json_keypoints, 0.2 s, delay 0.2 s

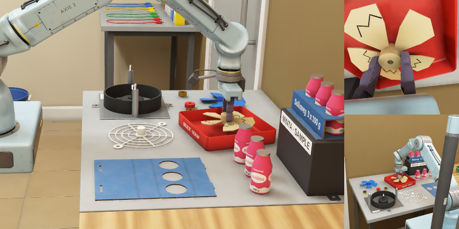R 683 34 59, 0 0 -100, 0 100 0, 34. Base. Camera 319 -1387 572, 14 93 -34, 99 -14 4
{"arm": {"points": [682.8, 34.0, 178.9, 682.4, 7.2, 58.8, 682.7, 61.7, 59.0]}, "base": [0.0, 0.0, 0.000]}

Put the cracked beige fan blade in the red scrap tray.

{"arm": {"points": [681.6, 33.9, 148.9, 681.4, 11.9, 28.8, 681.6, 56.7, 28.9]}}
